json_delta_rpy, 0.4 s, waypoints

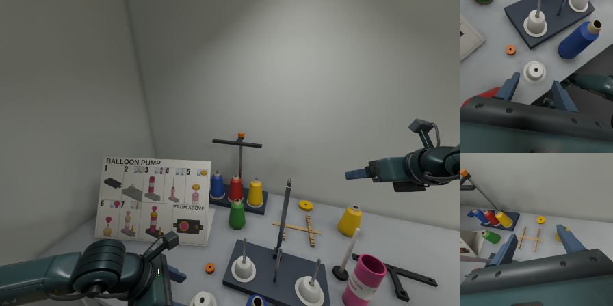R 485 -401 317, 79 0 -61, -1 -100 0, 80. L 365 76 98, 19 -52 -83, -94 -35 1, 66. Base. Head -5 24. Camera 121 -8 558, 91 -8 -41, -9 -100 0

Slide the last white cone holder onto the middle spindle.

{"right": {"position": {"x": 0.1, "y": -0.1, "z": -0.1}}, "left": {"position": {"x": 15.4, "y": -38.3, "z": -60.4}, "rotation": {"roll": 0.3, "pitch": 0.1, "yaw": 0.3}}, "base": {"forward": 0.1, "left": 0.0, "turn_left": 0.0}}
